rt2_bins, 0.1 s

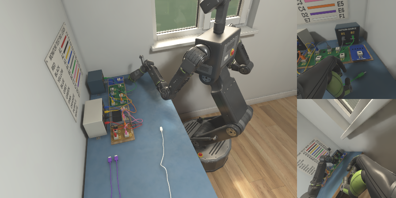R 278 -84 130, 0 100 -9, 100 0 -1, 9, tips 18 30 106, 18 64 108, 7 44 74, -10 40 66, -21 39 60. L 577 263 46, 46 -19 -87, -39 -92 0, 8, tips 18 -30 106, 18 -63 108, 7 -44 74, -10 -40 66, -21 -39 60. Base. Camera -429 1079 898, 55 -53 -65, -74 -67 -9

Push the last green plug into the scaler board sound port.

0 128 128 128 128 128 128 232 128 128 128 128 128 128 128 128 128 128 128 128 128 128 128 129 128 127 128 127 129 233 128 128 128 128 128 128 128 128 128 128 128 128 128 128 128 128 128 128
